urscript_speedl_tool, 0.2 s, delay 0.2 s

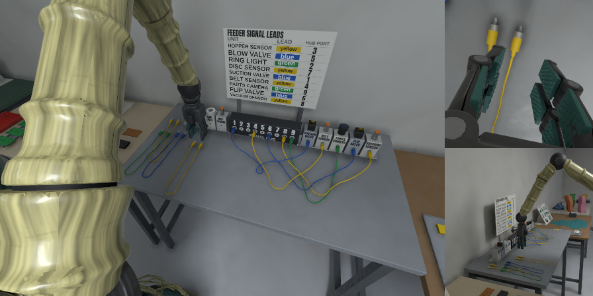R -148 618 724, 0 100 0, 94 0 -35, 42. Base. Camera 722, -5 70 71, 100 7 0

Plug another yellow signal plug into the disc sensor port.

speedl(in_tool([-0.002, -0.008, 0.041, 0.00, 0.00, 0.00]), a=5)
rq_move(157)
set_base([0.000, 0.000, 0.00])
